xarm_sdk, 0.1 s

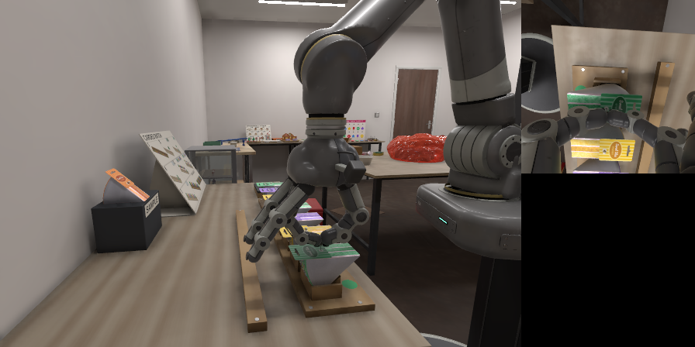R 432 270 874, 2 0 -100, 95 31 2, 0, tips 0 -13 158, 30 114 165, 0 8 160, -30 113 166. Base. Camera 453 682 1071, 18 -96 -19, -98 -18 -1
arm.set_servo_cartesian([432.3, 270.3, 874.1, 179.1, 0.1, 108.2])
arm.set_gripper_position(0)
arm.move_thumb(0.0, -13.0, 158.2)
arm.move_index(30.3, 113.6, 165.5)
arm.move_middle(0.0, 8.2, 160.3)
arm.move_ring(-30.3, 113.1, 166.2)
base.move(0.0, 0.0, 0.0)

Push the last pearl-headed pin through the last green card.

arm.set_servo_cartesian([432.9, 270.4, 872.9, 179.1, 0.1, 108.2])
arm.move_thumb(0.0, -11.8, 157.4)
arm.move_index(30.3, 113.7, 165.4)
arm.move_middle(0.0, 5.4, 158.7)
arm.move_ring(-30.3, 113.7, 165.7)
base.move(0.1, 0.0, 0.0)
